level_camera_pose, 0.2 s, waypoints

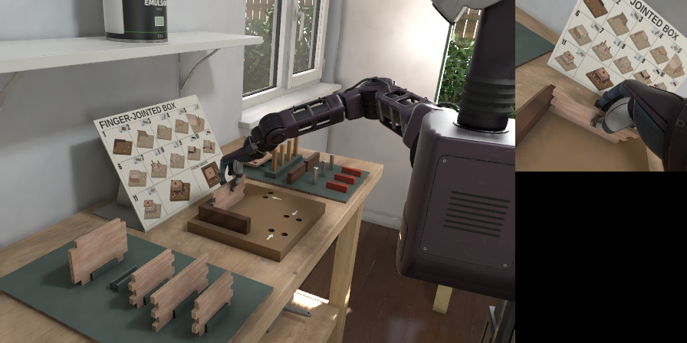R -55 453 1033, -12 98 -13, -83 -3 55, 8, tips 12 27 105, 21 47 106, 5 49 106, -9 36 47, -18 35 43. Base. Camera 549, 2 37 93, 100 -5 0
R486613508488598487417497555008t500500500i500500500m500500500r500500500l500500500 B500500500

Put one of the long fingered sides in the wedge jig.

R486613508488598487417497555026t500492500i500513500m500509500r500500503l500499501
